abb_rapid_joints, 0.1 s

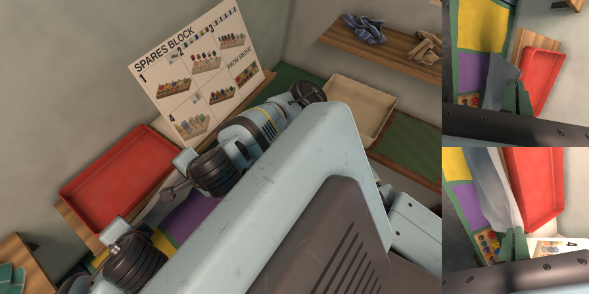R joints 116 31 -76 120 -110 101 -6, 468 -99 425, 62 0 -79, 79 1 62, 2. L joints 114 29 -73 121 69 -103 -4, 462 93 425, 62 0 -78, 78 1 62, 2. Torso joints 487. Base. Camera 195 27 969, 38 -38 -84, -76 -64 -6
T_ROB_R: MoveAbsJ [116.3,30.9,-75.9,120.1,-110.0,100.8,-6.0], vmax, fine, tool0;
T_ROB_R: g_MoveTo 2.3;
T_ROB_L: MoveAbsJ [114.2,29.5,-73.5,120.9,68.7,-103.5,-4.3], vmax, fine, tool0;
T_ROB_L: g_MoveTo 2.3;
Set_torso [486.9];
Set_base [0.0,0.0,0.0];

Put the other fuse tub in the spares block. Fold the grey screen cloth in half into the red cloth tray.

T_ROB_R: MoveAbsJ [121.1,30.2,-76.1,116.4,-105.5,100.5,-8.0], vmax, fine, tool0;
T_ROB_R: g_MoveTo 0.0;
T_ROB_L: MoveAbsJ [121.5,30.1,-76.3,117.4,74.6,-100.5,-5.8], vmax, fine, tool0;
T_ROB_L: g_MoveTo 2.6;
Set_torso [488.2];
Set_base [0.0,-0.2,0.0];
